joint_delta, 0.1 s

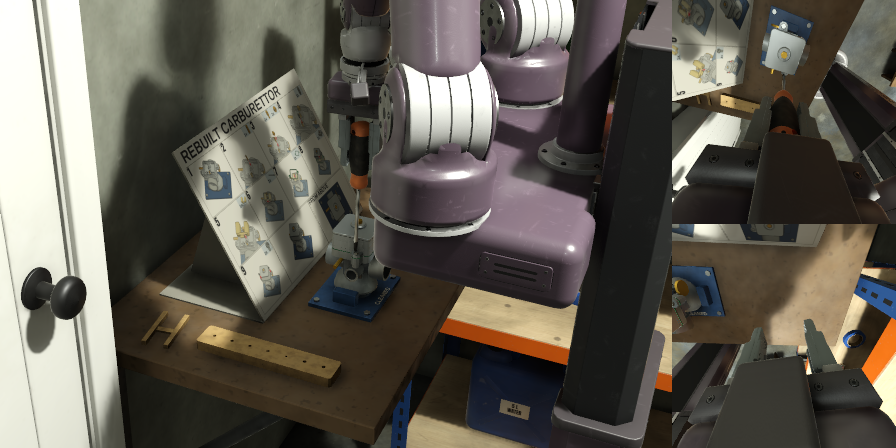R joints 42 12 68 83 0 18 -56, 287 -397 172, -1 1 -100, 22 -97 -1, 50. L joints -58 24 33 91 0 33 -25, 269 -141 267, 0 1 -100, -99 -13 0, 32. Torso joints 873. Base. Camera -191 1050 852, 34 -81 -48, -92 -40 3

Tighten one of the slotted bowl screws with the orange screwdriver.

L500500500500498500791491 B500500500
